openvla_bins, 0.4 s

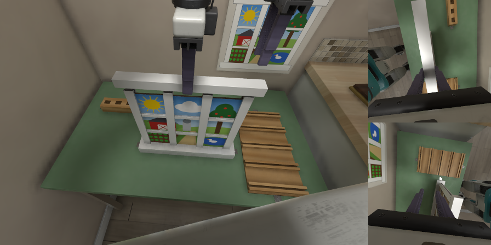R 208 -181 425, 0 60 80, -8 80 -60, 40. L 10 -97 392, -1 60 80, 8 -79 60, 34. Base. Head -12 53. Camera 1339, 0 -60 -80

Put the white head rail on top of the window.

128 128 128 128 128 128 79 129 131 133 127 129 127 0 128 128 128 128 128
